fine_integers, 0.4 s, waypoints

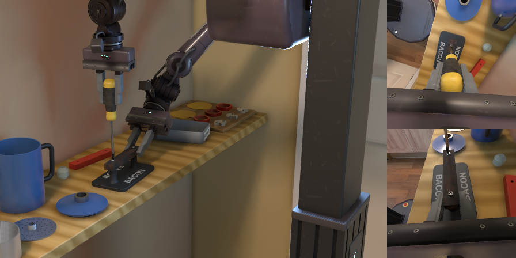R 431 -59 903, -9 83 -56, 99 11 0, 25. L 419 46 1068, 0 0 -100, 96 29 0, 28. Base. Camera -477 1168 1500, 48 -81 -33, -86 -52 1
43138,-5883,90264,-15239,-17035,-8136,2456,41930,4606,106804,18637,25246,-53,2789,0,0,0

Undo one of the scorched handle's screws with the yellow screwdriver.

43157,-5875,90251,-15357,-17013,-8099,7,41811,4552,106838,27811,14650,5,15,-51,7,3
